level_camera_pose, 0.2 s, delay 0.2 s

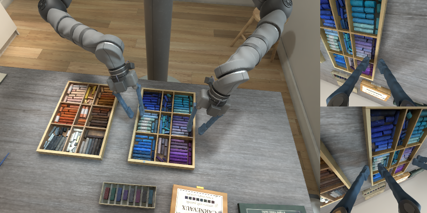R -81 668 400, 30 85 -43, 95 -31 4, 28. L 142 668 335, -28 93 -22, 95 25 -17, 29. Camera 720, 1 84 54, 100 -2 0
R480667350530585457595469504028 L536667334472593478595525483029

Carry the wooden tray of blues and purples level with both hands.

R480643358530585457595469504028 L536643342472593478595525483029
